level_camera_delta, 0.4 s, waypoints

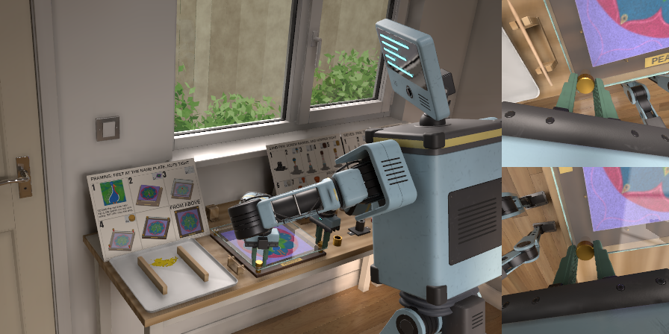R 336 1000 1733, 0 100 0, -60 0 80, 24. L 103 1001 1574, 0 100 -1, 99 0 10, 25. Base. Camera 1051, 3 38 92, 100 -8 0

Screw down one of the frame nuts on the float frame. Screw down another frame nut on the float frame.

R501500501501479500510 L499500500500479500510 B500500500
